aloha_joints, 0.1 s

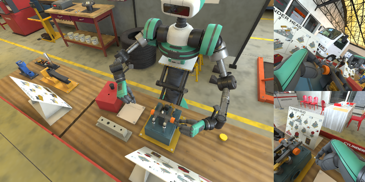R joints 60 36 -41 92 71 -68 34, 580 -74 1038, -14 51 -85, 97 26 0, 0, tips 14 41 124, 18 52 125, 6 44 68, -10 42 60, -21 40 54. L joints 23 35 -10 82 125 -48 -13, 574 189 989, 5 -99 -15, -97 -1 -26, 0, tips 15 -40 125, 16 -57 126, 6 -44 74, -10 -40 66, -21 -39 59. Torso joints 276. Base. Camera 963 233 1647, -55 -40 -73, -49 86 -10
[0.400, 0.613, -0.181, 1.423, 2.178, -0.836, -0.222, 0.00, 0.015, -0.040, 0.125, 0.016, -0.057, 0.126, 0.006, -0.044, 0.074, -0.010, -0.040, 0.066, -0.021, -0.039, 0.059, 1.047, 0.627, -0.709, 1.609, 1.233, -1.193, 0.587, 0.00, 0.014, 0.041, 0.124, 0.018, 0.052, 0.125, 0.006, 0.044, 0.068, -0.010, 0.042, 0.060, -0.021, 0.040, 0.054, 0.276, 0.000, 0.000, 0.000]

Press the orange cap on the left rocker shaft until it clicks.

[0.404, 0.603, -0.196, 1.434, 2.163, -0.817, -0.214, 0.00, 0.015, -0.043, 0.125, 0.016, -0.052, 0.126, 0.006, -0.044, 0.074, -0.010, -0.040, 0.065, -0.021, -0.039, 0.059, 1.045, 0.629, -0.707, 1.605, 1.237, -1.192, 0.581, 0.00, 0.015, 0.045, 0.123, 0.018, 0.050, 0.124, 0.006, 0.044, 0.067, -0.010, 0.041, 0.060, -0.021, 0.040, 0.055, 0.276, 0.000, 0.000, 0.001]
